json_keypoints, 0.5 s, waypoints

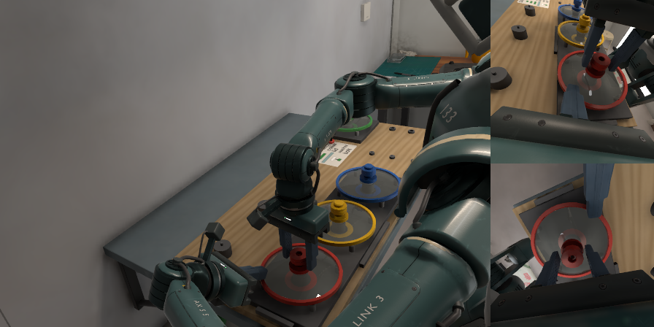R 327 174 942, 0 0 -100, 99 -13 0, 46. L 383 232 922, -17 -84 -52, -98 21 -1, 0. Base. Camera 17 674 1478, 56 -68 -48, -81 -58 -12
{"right": {"points": [326.5, 174.4, 1061.7, 293.8, 178.5, 941.7, 359.3, 170.0, 941.8]}, "left": {"points": [403.6, 332.1, 984.0, 373.4, 233.6, 921.7, 392.9, 229.5, 921.9]}, "base": [0.0, 0.0, 0.000]}

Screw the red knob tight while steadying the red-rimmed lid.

{"right": {"points": [327.3, 176.1, 1061.5, 314.2, 176.8, 941.5, 340.1, 173.5, 941.5]}, "left": {"points": [402.3, 331.1, 973.1, 371.3, 234.5, 908.2, 390.9, 230.4, 908.1]}, "base": [-0.1, -0.1, 0.000]}
